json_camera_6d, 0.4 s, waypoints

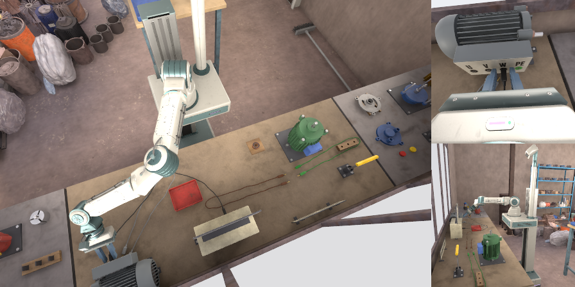R -425 457 840, 27 91 32, -93 33 -17, 28. Base. Camera 1044, 2 -40 -92
{"arm": {"position": [-0.425, 0.457, 0.840], "rotation": [0.256, 0.251, -0.933, -0.929, 0.329, -0.167], "gripper": 0.028}, "base": [0.000, 0.000, 0.000]}

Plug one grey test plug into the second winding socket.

{"arm": {"position": [-0.428, 0.431, 0.831], "rotation": [0.159, 0.278, -0.947, -0.975, 0.192, -0.108], "gripper": 0.028}, "base": [0.000, 0.000, -0.001]}
